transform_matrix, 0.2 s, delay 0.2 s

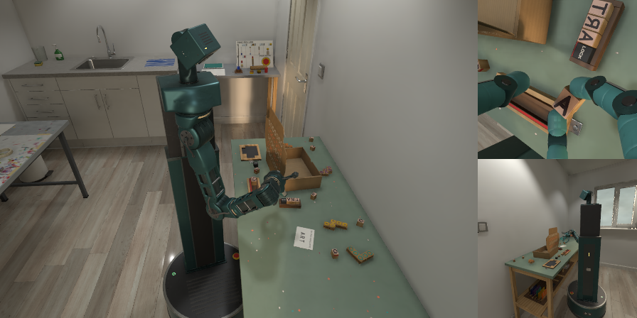R 137 316 127, -51 38 -77, 64 -43 -63, 37, tips 0 -36 152, 19 11 155, -19 11 155. Base. Camera 999 -138 929, -79 26 -55, 32 95 -1
matrix: 0.574 0.645 -0.505 0.137 0.819 -0.428 0.383 0.316 0.030 -0.633 -0.774 0.127; gripper: 0.037; thumb: 0.000 -0.036 0.152; index: 0.019 0.011 0.155; middle: -0.019 0.011 0.155
base: 0.000 0.000 0.000

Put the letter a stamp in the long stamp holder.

matrix: 0.432 0.757 -0.490 0.038 0.889 -0.267 0.371 0.286 0.150 -0.596 -0.789 0.109; gripper: 0.022; thumb: 0.000 -0.037 0.152; index: 0.012 0.008 0.153; middle: -0.013 0.008 0.153
